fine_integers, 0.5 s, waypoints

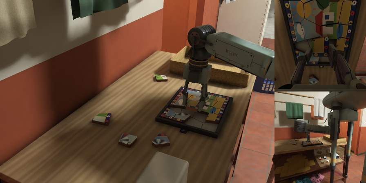R 581 143 65, 1 -1 -100, -94 34 -1, 48. Base. Camera 646 1018 560, 14 -87 -47, -99 -16 0
58060,14268,6521,-18051,25632,-168,4809,0,0,0

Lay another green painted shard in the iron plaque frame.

52503,22062,5375,-18371,25441,-16,4241,3,19,0
